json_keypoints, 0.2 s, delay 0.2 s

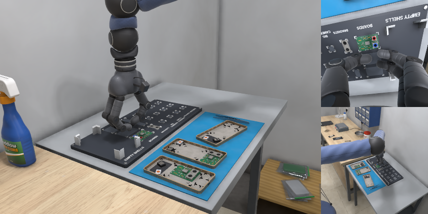R 857 5 39, 3 -1 -100, 6 100 0, 12, tips 0 -18 159, 15 16 161, -15 16 160. Base. Camera 231 508 407, 65 -67 -36, -73 -69 -4
{"arm": {"points": [852.8, 5.2, 159.2, 856.1, -11.2, 39.3, 857.8, 20.3, 39.2], "thumb": [0.0, -18.0, 158.7], "index": [15.2, 15.9, 160.6], "middle": [-15.2, 16.1, 160.3]}, "base": [0.0, 0.0, 0.000]}

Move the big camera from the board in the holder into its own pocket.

{"arm": {"points": [834.4, 7.9, 141.9, 837.0, -8.3, 22.0, 839.3, 23.2, 21.9], "thumb": [0.0, -18.0, 158.8], "index": [15.2, 15.7, 160.6], "middle": [-15.2, 16.0, 160.6]}}
